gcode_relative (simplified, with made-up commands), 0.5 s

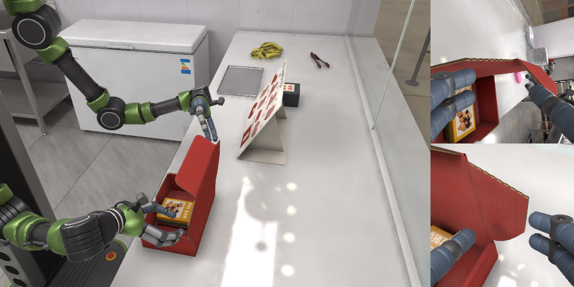R 647 -187 990, 74 44 -50, 51 -86 0, 50, tips 0 -34 145, 12 33 147, -12 33 147. L 651 160 1034, 43 -85 -31, -19 -42 89, 50, tips 0 34 146, 12 -33 147, -12 -33 147. Base. Camera 887 -710 1661, -19 78 -60, 97 23 -1

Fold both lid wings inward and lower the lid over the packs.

T1 G91 G1 X0.0 Y0.0 Z0.0 A0.0 B0.0 C0.0 S49.9
T2 G91 G1 X-3.4 Y4.1 Z-20.2 A23.9 B-17.7 C-2.8 S50.4
